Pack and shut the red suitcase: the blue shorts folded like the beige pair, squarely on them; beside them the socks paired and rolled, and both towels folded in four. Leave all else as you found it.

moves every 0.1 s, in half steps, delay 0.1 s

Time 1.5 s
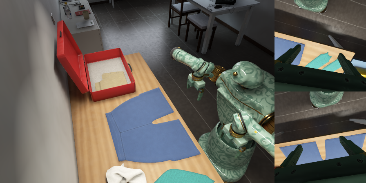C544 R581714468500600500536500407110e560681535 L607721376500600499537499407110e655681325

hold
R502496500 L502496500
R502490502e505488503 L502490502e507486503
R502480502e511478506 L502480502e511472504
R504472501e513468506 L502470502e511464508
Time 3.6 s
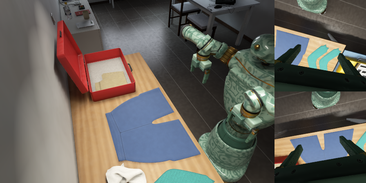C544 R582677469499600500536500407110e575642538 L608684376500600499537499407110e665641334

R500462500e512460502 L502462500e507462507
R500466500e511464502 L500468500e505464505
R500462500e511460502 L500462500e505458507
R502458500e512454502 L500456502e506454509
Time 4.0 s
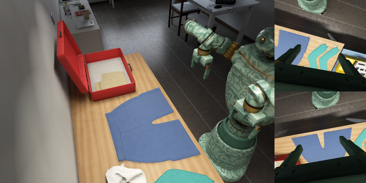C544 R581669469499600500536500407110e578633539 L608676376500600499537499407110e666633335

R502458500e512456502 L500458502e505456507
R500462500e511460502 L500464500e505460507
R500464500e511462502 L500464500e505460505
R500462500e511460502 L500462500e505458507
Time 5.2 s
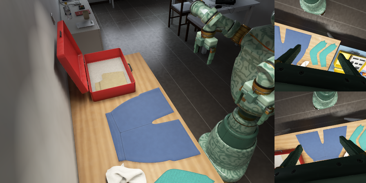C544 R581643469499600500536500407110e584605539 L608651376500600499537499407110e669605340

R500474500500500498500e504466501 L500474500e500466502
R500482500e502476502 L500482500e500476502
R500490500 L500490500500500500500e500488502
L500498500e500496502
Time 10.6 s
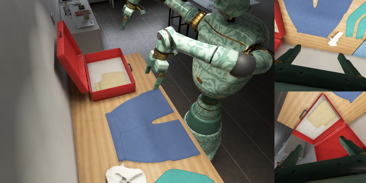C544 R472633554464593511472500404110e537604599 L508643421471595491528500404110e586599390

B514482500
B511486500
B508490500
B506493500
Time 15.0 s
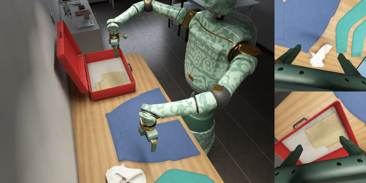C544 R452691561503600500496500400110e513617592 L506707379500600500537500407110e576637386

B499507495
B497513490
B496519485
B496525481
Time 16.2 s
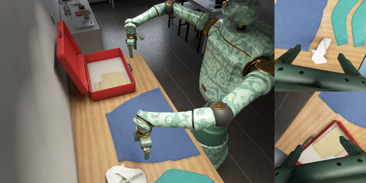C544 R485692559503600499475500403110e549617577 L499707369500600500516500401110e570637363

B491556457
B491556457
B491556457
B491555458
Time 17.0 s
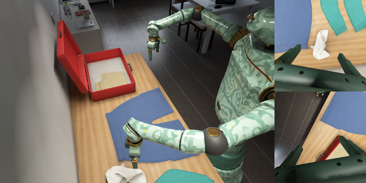C544 R523691546503600499452500412110e589617548 L490707359500600500492500400110e557637336

B494538471
B494533475
B495528479
B496522483
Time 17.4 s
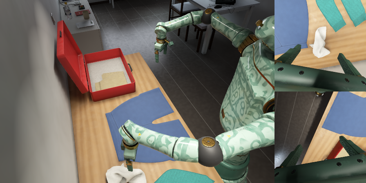C544 R535691540503600498445500417110e602617536 L486707356500600500483500401110e550637327

B497515488
B498509493
hold
hold
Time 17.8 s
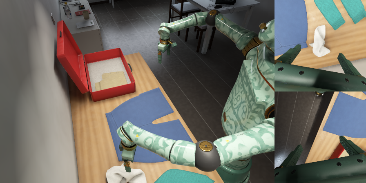C544 R539691537503600498442500419110e607617530 L484707355500600500480500402110e548637323

hold
R500504500 L500504500
R500514498e501522504 L502516500e499530496
R502528500e503540508 L502530500e499552492
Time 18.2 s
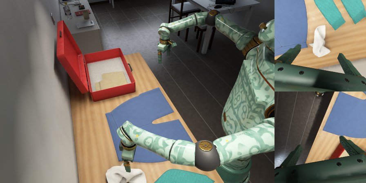C544 R539692538503600498442500419110e607617530 L484707355500600500480500402110e547637323

R502542502e504550510 L500542500e499560492
R500548500e501550508 L498546500500500500500e497558494
R500548498e499550508 L500546500e497556492
R500542500e501550508 L502542500e496554490
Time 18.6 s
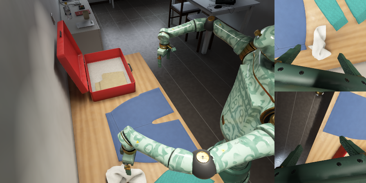C544 R539702538503600498442501419110e607627532 L484717355500600500480500402110e547649322

R500538500e501546508 L502540498e496550490
R502536500e501542508 L502536500e495546493
R502534500e501540508 L500534500e495542493
R502536500e499542508 L500536500e495544493
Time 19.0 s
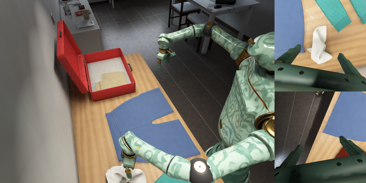C544 R539710538503600498442501419110e607637533 L484726355500600500480500402110e547660320

R502536498e499542508 L500536500e495544493
R500534500e499542506 L502534500e494542491
R500534500e499542508 L502534500e494544491
R502536500e501544508 L502536500e494546491
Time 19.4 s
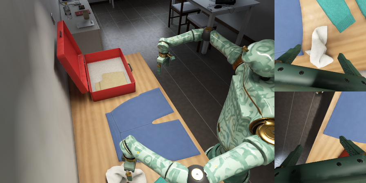C544 R539718538503600498442500419110e608646535 L484734355500600500480500402110e546669318

R502538500e501546508 L502538500e494546491
R502536500e501546508 L500536500e494544491
R502532500e502546510 L500534498e494544491
R502524498e504544510 L502526500e494542489
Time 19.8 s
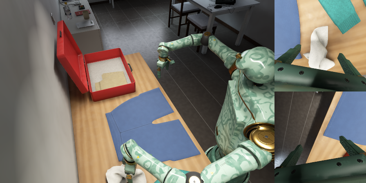C544 R539727538503600498442501419110e608656537 L484742355500600500480500402110e545679316

R502514500e505534507 L502512500e496532488
R500502500e503518504
hold
hold
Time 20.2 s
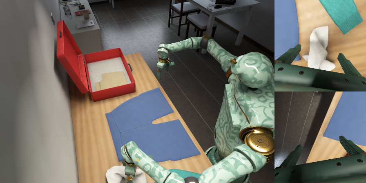C544 R539729538503600498442500419110e609663539 L484744355500600500480500402110e544685314

R502502500
hold
R504502487500506500497 L501500504500498502497
R510502460500520500500 L502500510
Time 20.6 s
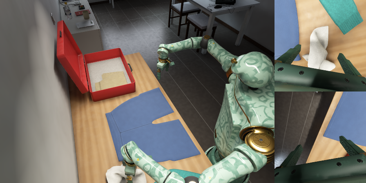C544 R539729537503600498441500419109e609663539 L484744355500600500480500402110e544685314

R512502437500530500497 L502500514501498504497
R513502429500532500500 L501500516501498504500
R513504431500534500497 L501502516501498504497
R514504433500534500500 L501502518501496504500
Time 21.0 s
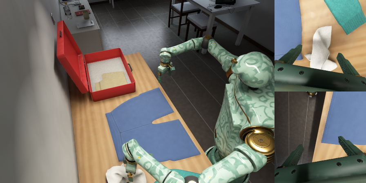C544 R541730525503600498426501433101e610663539 L484744358497600500482499402101e543685315

R513504431500534500497 L501500518501496504497
R515502431500534500500 L499500518501498504500
R513502431498532500497 L499500518501498504497
R513504431498532500500 L501500518501498504500
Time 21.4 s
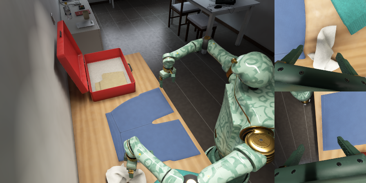C544 R544730510502600499411501454095e609664539 L484745362494600500484499401095e543686316

R513504431500534500497 L501500516501498504497
R513502431500534500500 L501502516501496504500
R513502431500534500497 L501502516501496504497
R514502433500534500500 L501500516501498504500
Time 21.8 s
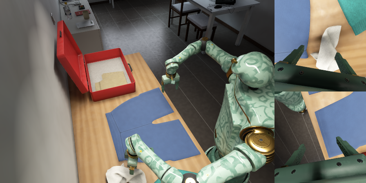C544 R547731495501600499402501478089e606665537 L484745366492600500487499401089e542686318

R516504433500534498497 L501500516503498504497
R515504431498534498500e467502483 L501500518503498504500
R513504431498534500497 L501500518501498504496
R514502433500534500500 L501500516501496504500
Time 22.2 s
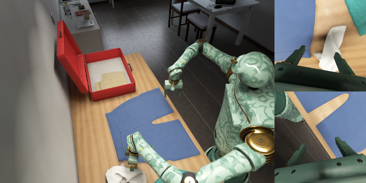C544 R550732480501600498400501504083e599667534 L483745370489599501488500401082e542687319

R514502433500532500496 L501500516501496504497
R513502431500532500500 L501500516501498504500
R514504433500534500497 L499500518501498504497
R514502433500534500500 L501500518501496504500
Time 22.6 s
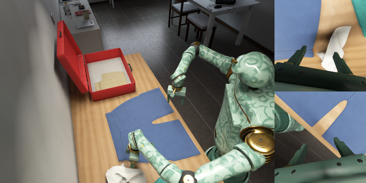C544 R553733466501600499404501528076e591668529 L483746373486599501490500400076e541687321

R514504433500534500500 L501500516501496504497
R513502431500534500500 L501500516501498504500
R513504431500534500494 L501502516501498504497
R514502433500532500500 L501500518501498504500
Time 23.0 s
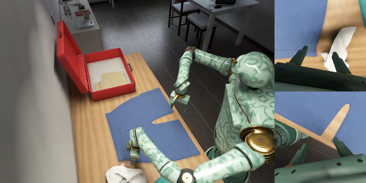C544 R556734451500600499414501552070e581672521 L483746377483599501493500400070e541687323

R514504433500532500497 L501500518501498504497
R514502433500534500500 L499500516501498504500
R514502433500534500497 L501500516501496504497
R514504433500534500500 L501500516501496504500
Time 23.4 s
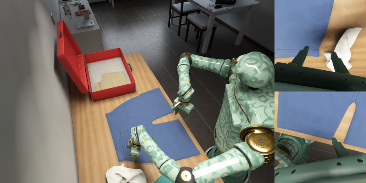C544 R559735437500600499430501571064e572676510 L483746381480598501495500400064e540688325

R513504431500534500497 L501498518501498504497
R513502431500532500500 L501500518501498504500
R514502433500532500497 L501500516501498504497
R514504433500534500500 L501500516501496504500
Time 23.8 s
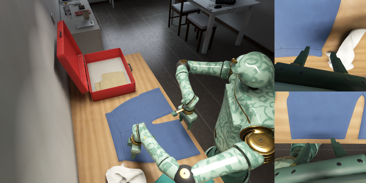C544 R561736422500600500450500587058e566680496 L483746384477597501497500400058e540688327

R512504433500534502497 L501500518501496504497
R514502433500532500500 L501500518501498504500
R514516437500526500500 L500508512501498504500
R515544451500514500500 L501524506
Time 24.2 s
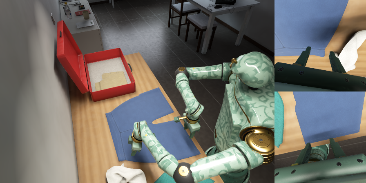C544 R564737407500600500473500596055e562684481 L482747388475597500499500400055e539689330

R514564461 L500536502
R515572465 L500540502
R516572463 L502542500
R516572463e509536464 L502540500
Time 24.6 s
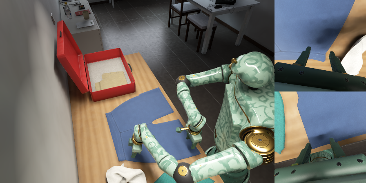C544 R567751399501600501477500597055e562693472 L482755389474597500500500400055e540692331

R514558472e508526472 L500532500
R506530487 L500516500
R502506498
hold
